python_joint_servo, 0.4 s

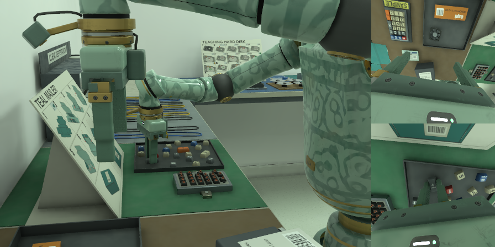R joints 65 23 -56 82 98 -125 65, 560 -160 19, 2 0 -100, 41 -91 1, 18. L joints 119 49 -97 70 142 -124 65, 575 385 257, 0 0 -100, 0 -100 0, 110. Torso joints 268. Base. Camera 495 866 408, -3 -96 -27, -100 3 0
right.servo_j([1.142, 0.409, -0.972, 1.426, 1.719, -2.189, 1.133])
right.gripper.move(0.018)
left.servo_j([2.069, 0.862, -1.699, 1.230, 2.485, -2.170, 1.127])
left.gripper.move(0.110)
torso.move(0.268)
base.move(0.000, 0.000, 0.000)

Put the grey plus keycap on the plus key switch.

right.servo_j([1.240, 0.441, -1.048, 1.569, 1.911, -2.291, 1.381])
right.gripper.move(0.013)
left.servo_j([2.069, 0.863, -1.699, 1.232, 2.485, -2.170, 1.127])
